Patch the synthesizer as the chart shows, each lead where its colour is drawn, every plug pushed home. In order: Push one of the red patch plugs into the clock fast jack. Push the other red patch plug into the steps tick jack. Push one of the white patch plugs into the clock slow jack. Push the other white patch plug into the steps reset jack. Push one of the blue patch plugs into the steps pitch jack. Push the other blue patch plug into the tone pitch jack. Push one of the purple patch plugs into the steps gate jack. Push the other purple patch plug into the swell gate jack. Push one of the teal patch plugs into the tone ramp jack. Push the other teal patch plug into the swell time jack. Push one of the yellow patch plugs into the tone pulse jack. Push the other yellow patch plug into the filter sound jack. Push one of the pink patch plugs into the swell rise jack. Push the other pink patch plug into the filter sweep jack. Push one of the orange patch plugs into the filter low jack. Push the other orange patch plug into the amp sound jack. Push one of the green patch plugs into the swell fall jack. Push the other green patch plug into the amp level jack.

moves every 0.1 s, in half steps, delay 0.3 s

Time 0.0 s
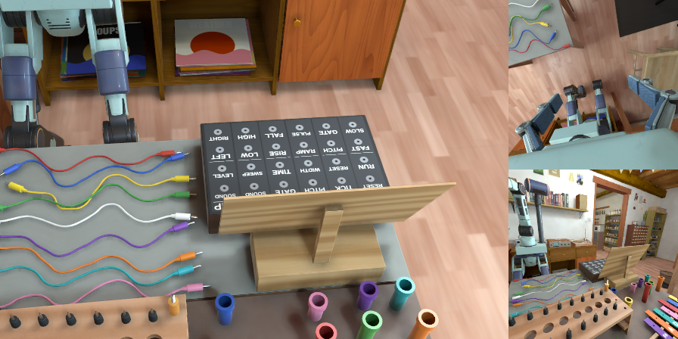C550 R351664484501600500401501488138e377576566

hold
B501501500
B505505500
B509510500
B514516500
B518520499
B522524499
B525528500
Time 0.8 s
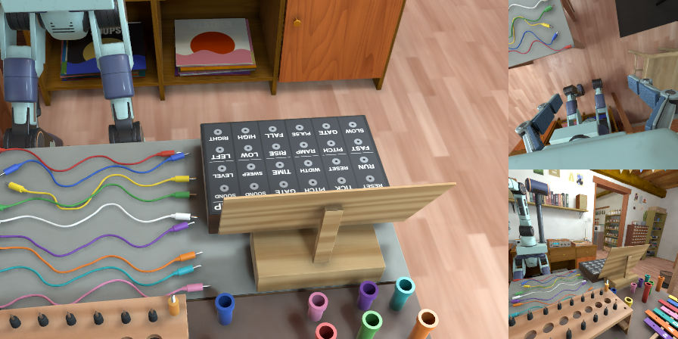C550 R354664483501600500401501488138e379576564

B528531500
B530534499
B532535499
B533536499
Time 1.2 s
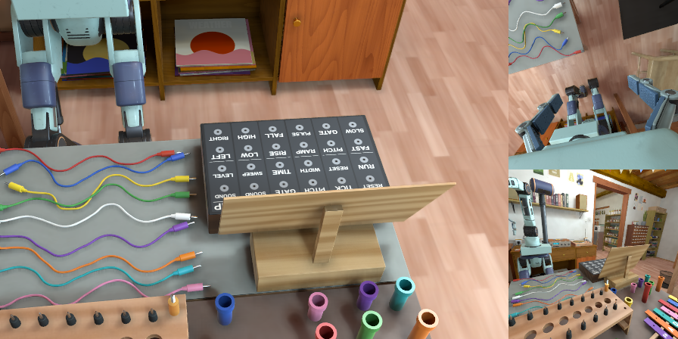C550 R364664475501600500401501488138e390576556

B533536499
B532536499
B532535500
B530533500
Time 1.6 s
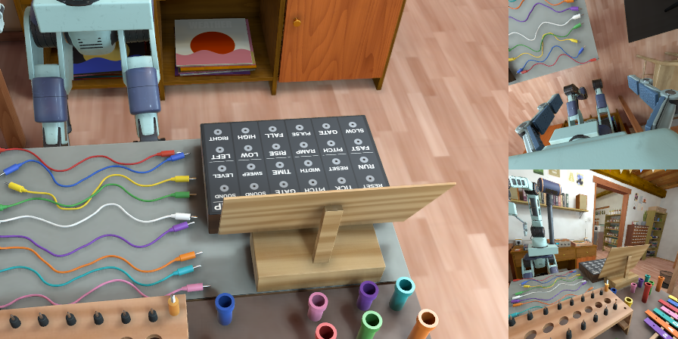C550 R381664463501600500401501489138e407576544

B528531499
B524528499
B522524500
B518520500
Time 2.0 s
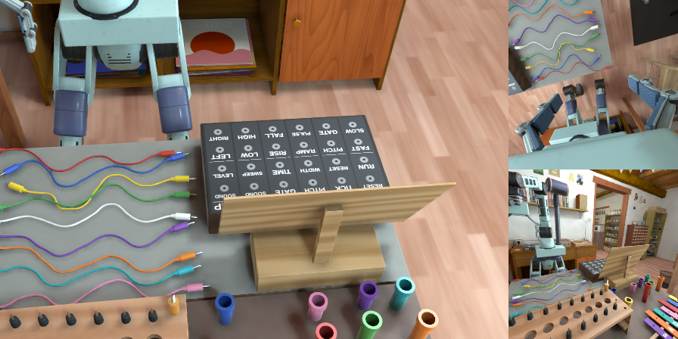C550 R398664450501600500401501489138e424576532

B514515500
B510511500
B505506500
hold
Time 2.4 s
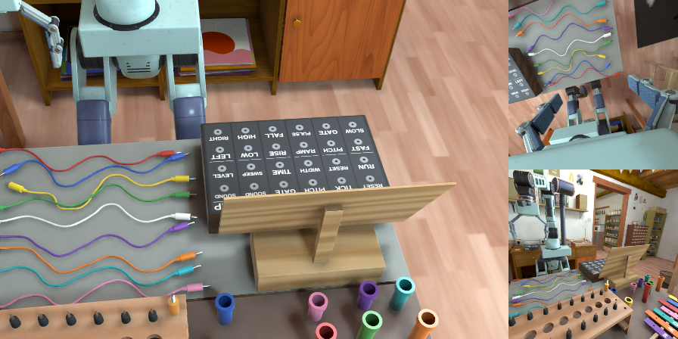C550 R410664442500600501401501489138e436576523

hold
hold
hold
hold
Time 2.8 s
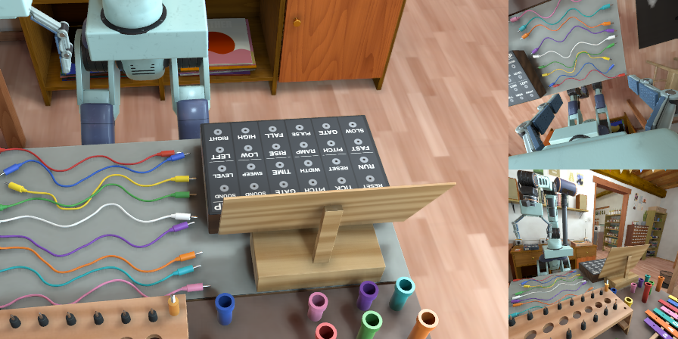C550 R413664440500600500401501489138e439576521

R512502502500502500500
R526504504500504500500
R548506509500506500500
R568508511500508500500
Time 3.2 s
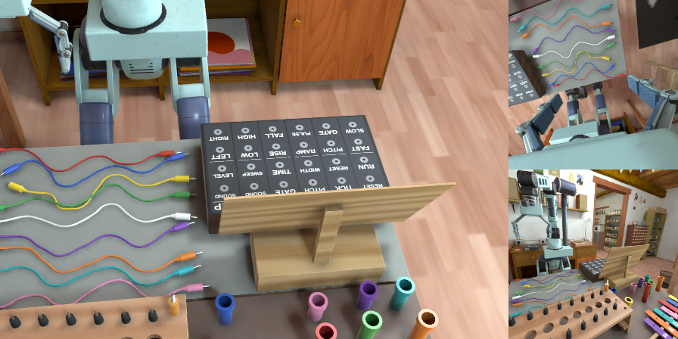C550 R413664440501600500401501489138e439576521

R585510516500510500500
R595512517500512500500
R590510515498510499500
R576508513498508499500
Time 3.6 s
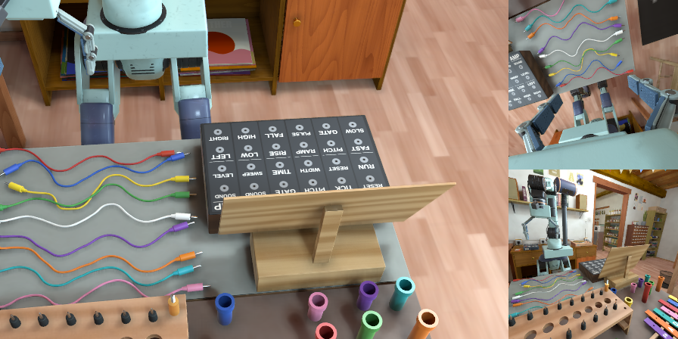C550 R425665442500600500400500494138e441575525

R553506510501508498500
R534504506
R515502500501502498500
R504500499
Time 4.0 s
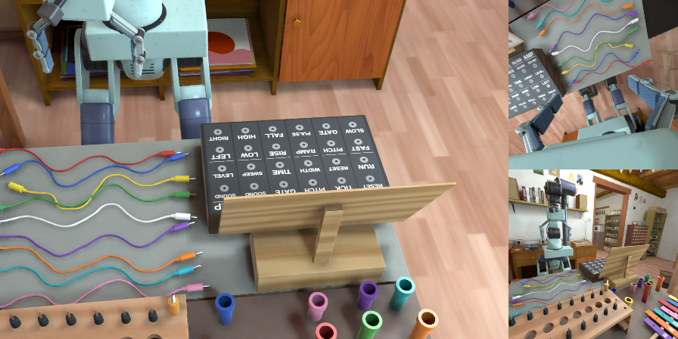C550 R443667445499600500400499502138e442574530

hold
hold
R502508501503506497500
R506518502509512492500
R512536502514522488500
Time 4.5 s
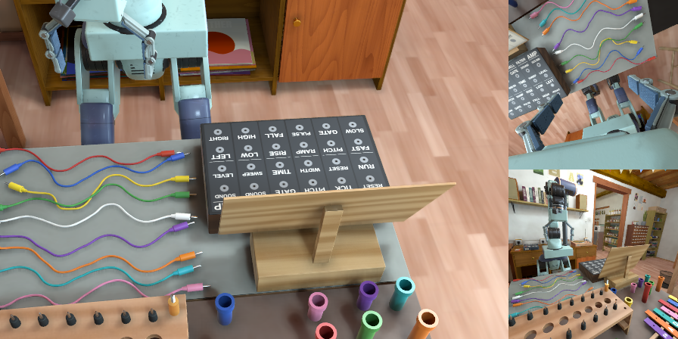C550 R446668446500600500400500504138e443574530

R520556504518530483500
R529576507521536479500
R535588509524540476500
R531580508524536478500
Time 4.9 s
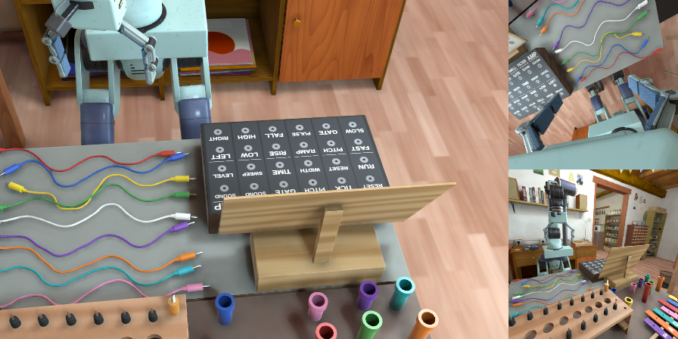C550 R448672446506600506401505514138e443575525

R525566508520532481500
R515542505515524486500
R508524502509516490500
R504508501504508495500
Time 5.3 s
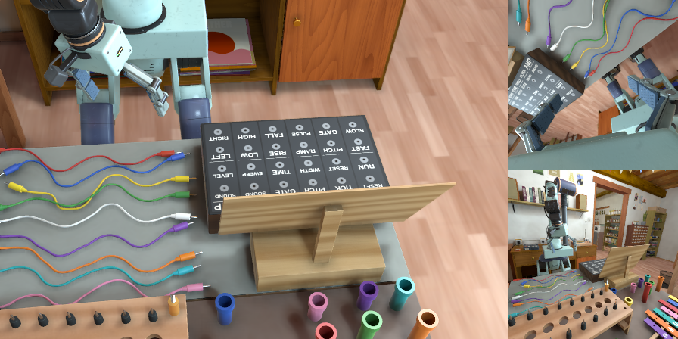C550 R455689448525595519411515542138e442578510

hold
R500500500
hold
R500500500500502500460
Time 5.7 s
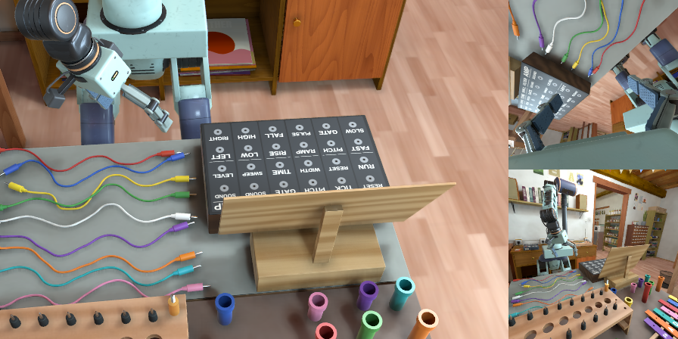C550 R457696448535591523418518555138e441581503

R499498502503506499460
R501500503506512495460
R503502505511522491460
R505504510516532488460
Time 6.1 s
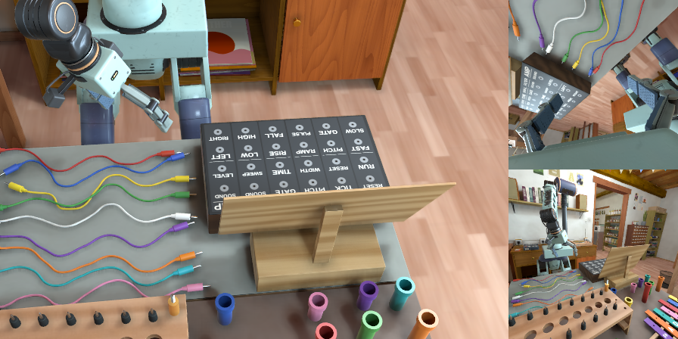C550 R457695448536591522419518556134e441580503

R508508515520540483460
R511514520523544480460
R510526522524544476469
R512540521525542474500
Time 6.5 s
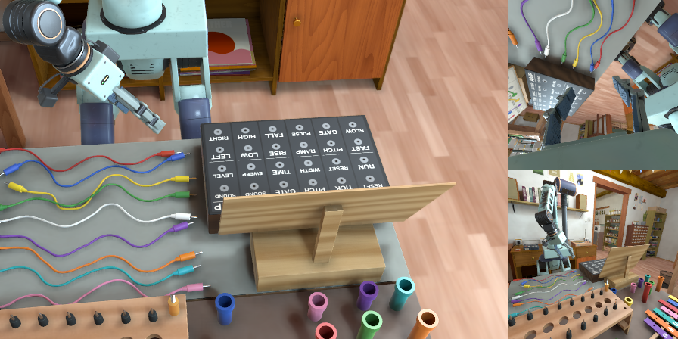C550 R458696450546586523433517572080e439581501

R509558518525540474500
R508568515523536474500
R504570514520532475500
R501564509517526478500
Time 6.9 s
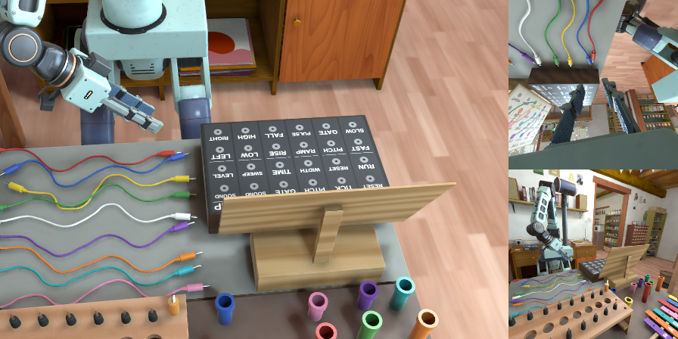C550 R461703454568571519463511592042e434585495

R501546504511516485500
R499530502505510491500
R499514502
hold
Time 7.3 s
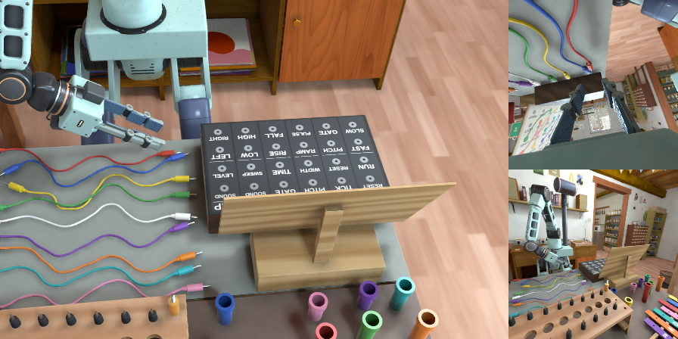C550 R461717457583555512485501599042e424597479

hold
hold
R506512502502498501477
R513524504502496501500
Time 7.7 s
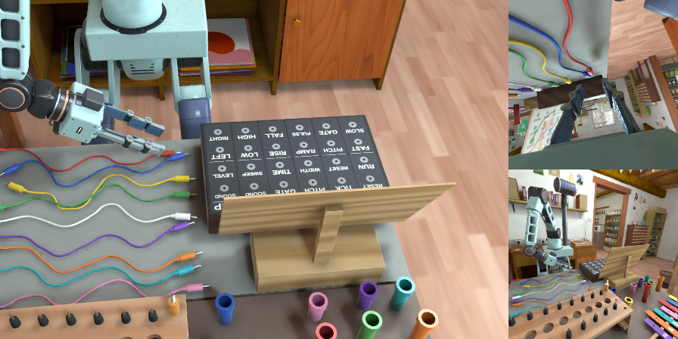C550 R461720457585552510488500599042e420601475

R514528502500496500500
R508526502
R503522503500498500500
R501516503
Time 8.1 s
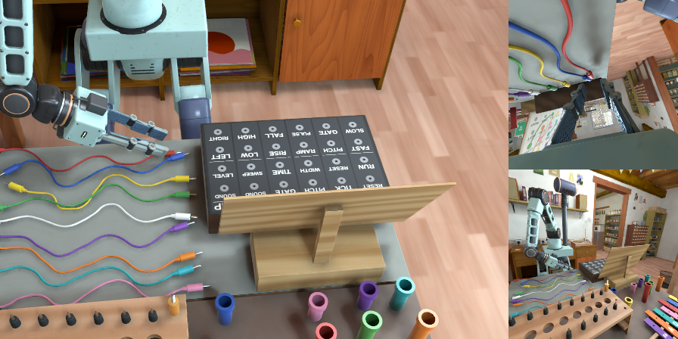C550 R463723457584552512486500599030e421603474

R500510506
R501508509
R501508511
R501506509
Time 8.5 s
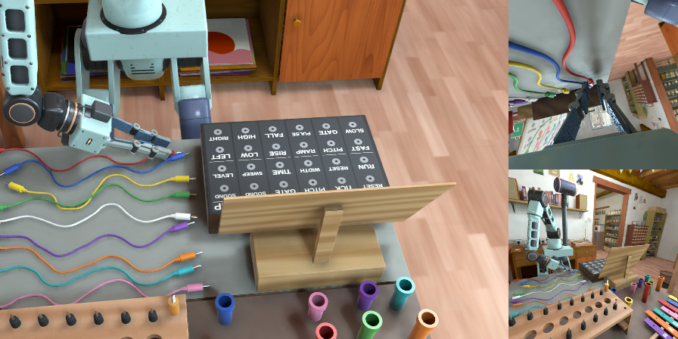C550 R464727458584552513485500599019e420607470

R502504507
R503506505
hold
hold
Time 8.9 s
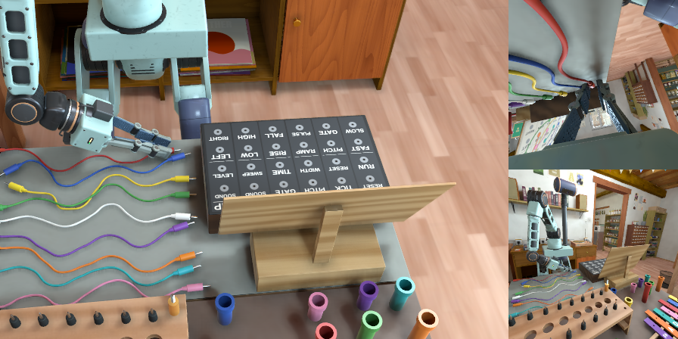C550 R464728460584552512485500599019e419607470

hold
R501506503502500501490
R501506503502500501490
R501506503499500502491
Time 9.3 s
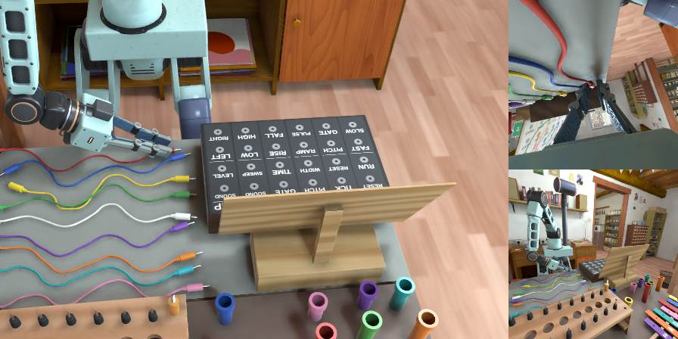C550 R464728460585552512486500599019e419607470

R502506501499500502494
R502506501501500503494
R502506501501500503494
R500502500
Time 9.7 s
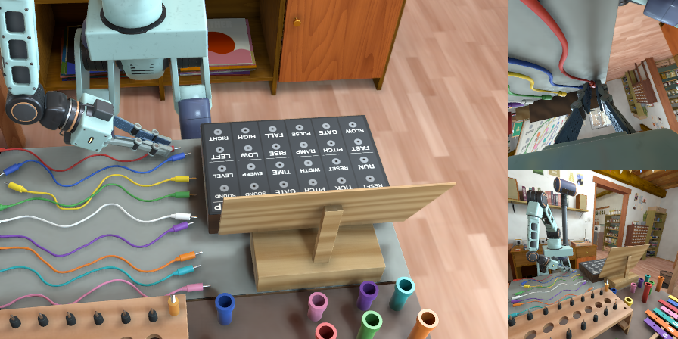C550 R464729460585552512486500599012e419608470

R502494501
R502480501499498504500
R506462500493494510500
R512446502488490519500
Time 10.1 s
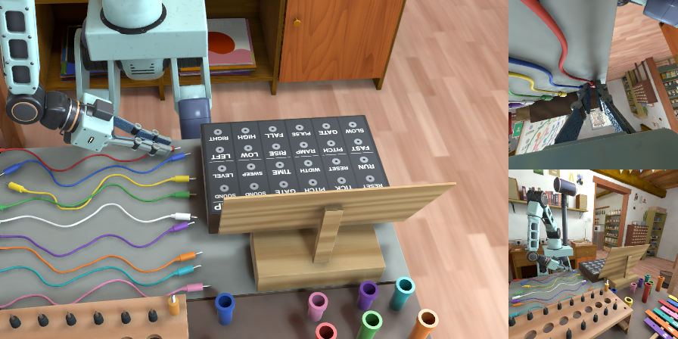C550 R464729460584552512486500599011e419607470

R521434500482484532500
R534430500475478538500
R549434503472474542500
R563440505472472542500
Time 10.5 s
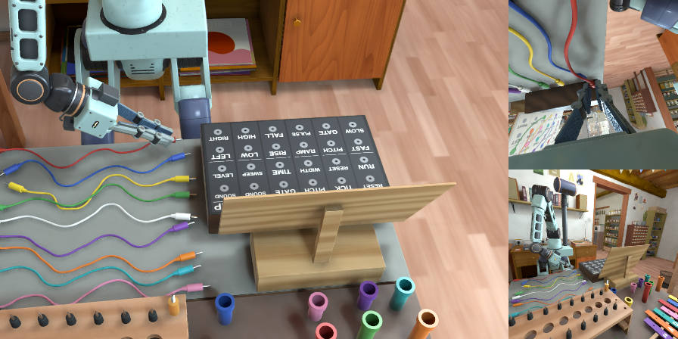C550 R466719461577563513480504598011e425597478

R578444505473470540500
R587452504477472535500
R593460504478472529500
R594468506480474523500
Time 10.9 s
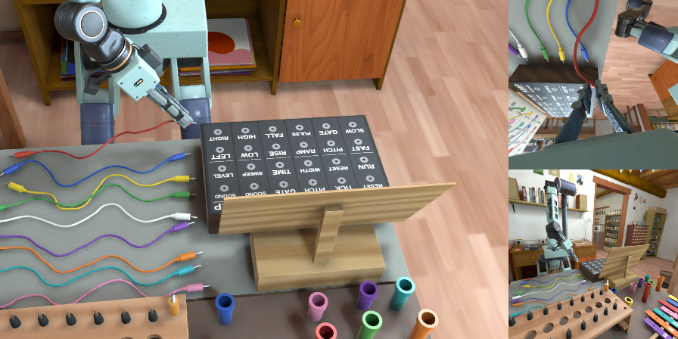C550 R478706462550586510458514590011e442579507

R598474508483474520500
R601482506486476517500
R601488504487476515500
R601490504486476512500
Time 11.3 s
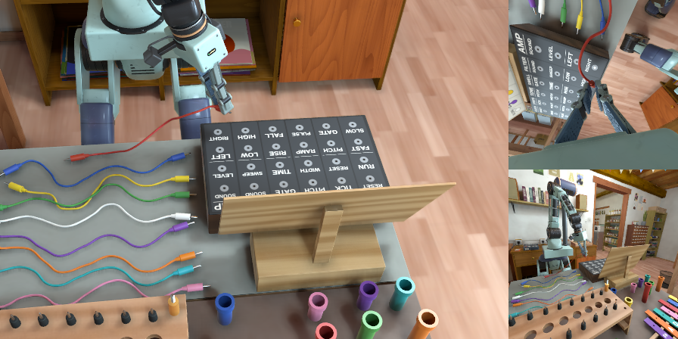C550 R498698463528596504436516576011e448576522

R603494505484474510500
R604500503484474510500
R602504500482474509500
R601508500480472511500
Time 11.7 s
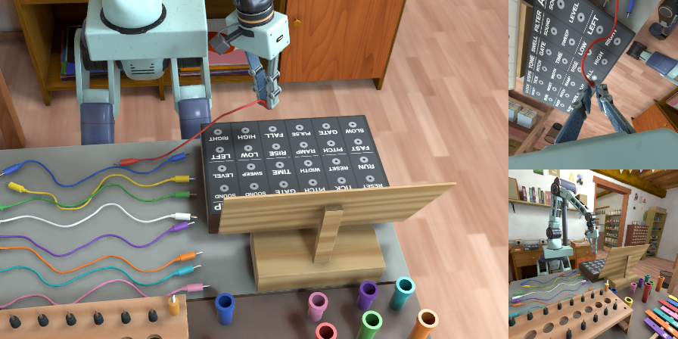C550 R520695464516599497421514560011e455577518

R599512497475472513500
R599518493470470516500
R591524491465468518500
R577528488460470521500
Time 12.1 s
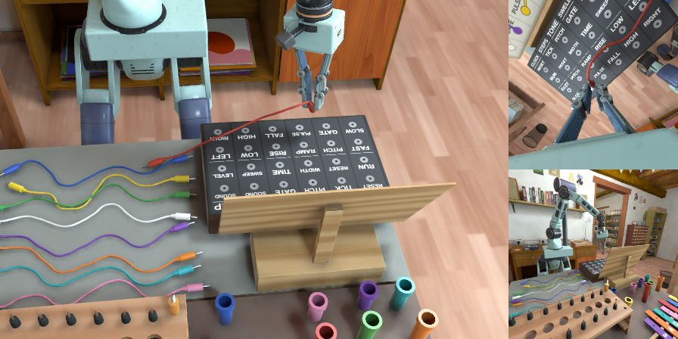C550 R542696464509599486410514540011e468582511

R556530488460474521500
R540526487466478517500
R522516490477484512500
R511510493487490508500
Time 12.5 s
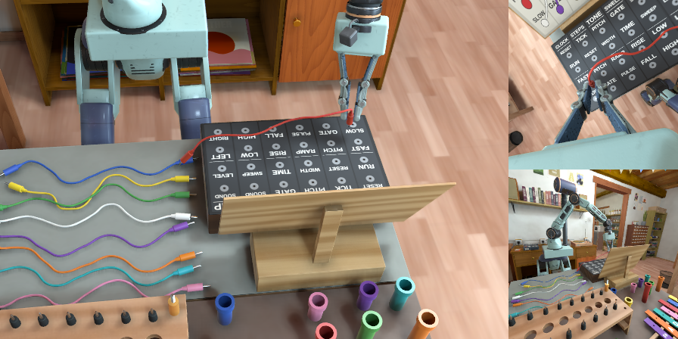C550 R561701462500593462402506516011e487590511

R503504497
R498500499497500501500
R498500499
hold
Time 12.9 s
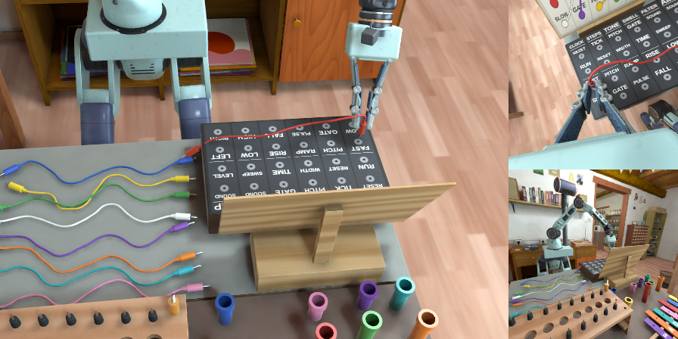C550 R566705460497585448400499506011e497596515

R500502500
R501506503
R501510504
R501514503
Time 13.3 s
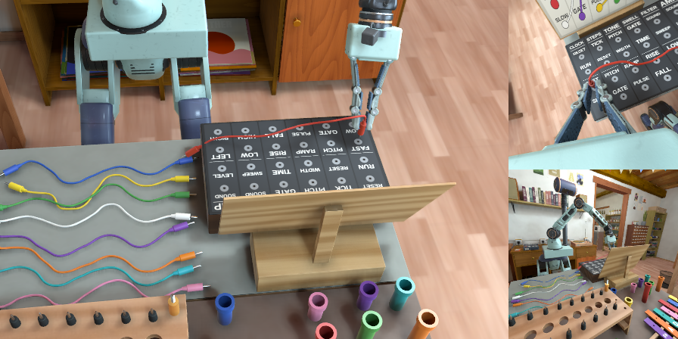C550 R565705460496585448400499506011e498596516

R501514503
R502512501
R500508500
R500506500
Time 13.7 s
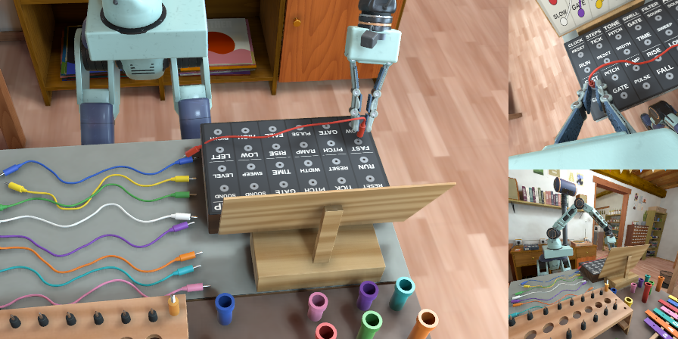C550 R565707461496585448400499506011e499597516

R500506500
hold
hold
R500508500
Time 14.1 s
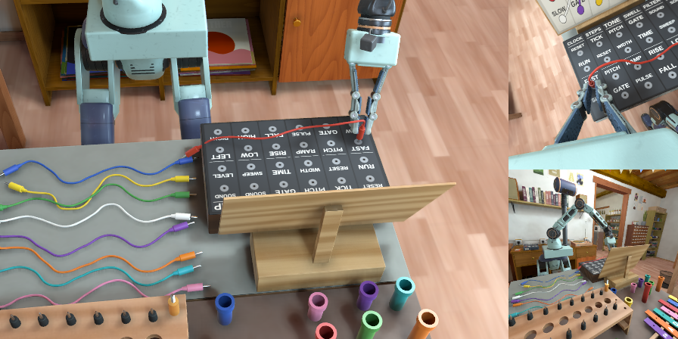C550 R566709461496585447400499506011e500598516

R500514500
R500522500
R500528500
R500528500
R500532500503498499500
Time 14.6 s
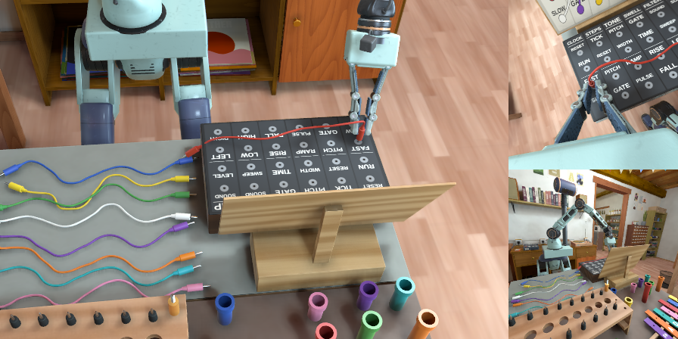C550 R566710461496585447400499506011e500598516

hold
hold
hold
R500514500504500501500
